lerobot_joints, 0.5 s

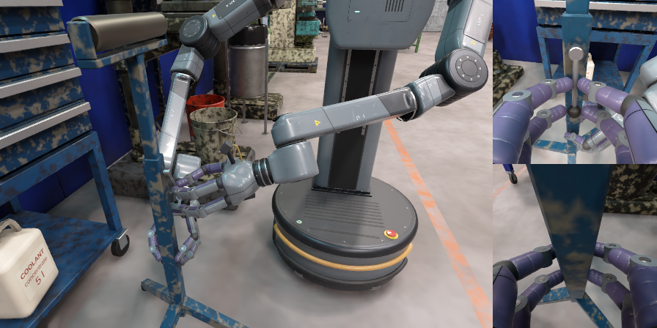R joints 16 62 -62 64 -129 -17 -68, 601 -478 419, 82 12 -56, 14 -99 0, 30, tips 22 -24 176, 22 25 175, -22 25 175, -22 -24 175. L joints 43 -7 -72 58 94 -25 30, 596 -419 624, 12 -93 -34, -99 -13 1, 5, tips 22 12 176, 22 -12 176, -22 -21 176, -22 20 176. Torso joints 480. Camera 1116 -144 1005, -86 -21 -47, -23 97 -1
{"right_j1.pos": 15.9, "right_j2.pos": 62.4, "right_j3.pos": -62.1, "right_j4.pos": 64.4, "right_j5.pos": -129.4, "right_j6.pos": -16.5, "right_j7.pos": -68.3, "right_grip.pos": 20, "right_thumb_x.pos": 22.1, "right_thumb_y.pos": -24.2, "right_thumb_z.pos": 175.6, "right_index_x.pos": 22.1, "right_index_y.pos": 25.2, "right_index_z.pos": 175.2, "right_middle_x.pos": -22.1, "right_middle_y.pos": 25.4, "right_middle_z.pos": 175.3, "right_ring_x.pos": -22.1, "right_ring_y.pos": -24.1, "right_ring_z.pos": 175.1, "left_j1.pos": 43.3, "left_j2.pos": -7.3, "left_j3.pos": -71.7, "left_j4.pos": 58.5, "left_j5.pos": 94.4, "left_j6.pos": -24.5, "left_j7.pos": 29.8, "left_grip.pos": 3, "left_thumb_x.pos": 22.1, "left_thumb_y.pos": 12.1, "left_thumb_z.pos": 176.0, "left_index_x.pos": 22.1, "left_index_y.pos": -12.4, "left_index_z.pos": 176.1, "left_middle_x.pos": -22.1, "left_middle_y.pos": -21.3, "left_middle_z.pos": 176.2, "left_ring_x.pos": -22.1, "left_ring_y.pos": 19.6, "left_ring_z.pos": 176.2, "t1.pos": 480.5}

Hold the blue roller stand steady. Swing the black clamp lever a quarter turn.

{"right_j1.pos": 15.8, "right_j2.pos": 62.5, "right_j3.pos": -62.1, "right_j4.pos": 64.5, "right_j5.pos": -129.3, "right_j6.pos": -16.5, "right_j7.pos": -68.3, "right_grip.pos": 10, "right_thumb_x.pos": 22.1, "right_thumb_y.pos": -7.7, "right_thumb_z.pos": 169.2, "right_index_x.pos": 22.1, "right_index_y.pos": 3.2, "right_index_z.pos": 166.9, "right_middle_x.pos": -22.1, "right_middle_y.pos": 3.4, "right_middle_z.pos": 167.1, "right_ring_x.pos": -22.1, "right_ring_y.pos": -2.8, "right_ring_z.pos": 166.9, "left_j1.pos": 43.3, "left_j2.pos": -6.9, "left_j3.pos": -72.8, "left_j4.pos": 59.3, "left_j5.pos": 91.6, "left_j6.pos": -21.8, "left_j7.pos": 27.3, "left_grip.pos": 0, "left_thumb_x.pos": 22.1, "left_thumb_y.pos": -5.2, "left_thumb_z.pos": 167.9, "left_index_x.pos": 22.1, "left_index_y.pos": 9.8, "left_index_z.pos": 165.6, "left_middle_x.pos": -22.1, "left_middle_y.pos": 3.0, "left_middle_z.pos": 165.8, "left_ring_x.pos": -22.1, "left_ring_y.pos": -4.7, "left_ring_z.pos": 165.3, "t1.pos": 480.5}
